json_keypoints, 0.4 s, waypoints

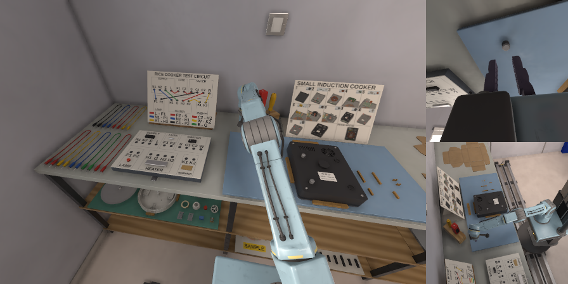R 729 152 76, 0 0 -100, 0 -100 0, 25. Base. Camera 24 198 598, 73 12 -67, 16 -99 0
{"arm": {"points": [729.4, 152.0, 196.0, 728.8, 174.1, 75.9, 728.8, 129.5, 76.0]}, "base": [0.0, 0.0, 0.000]}

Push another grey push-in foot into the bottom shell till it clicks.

{"arm": {"points": [729.2, 152.0, 180.0, 729.7, 174.2, 60.0, 729.7, 129.7, 60.0]}, "base": [0.1, -0.2, 0.000]}
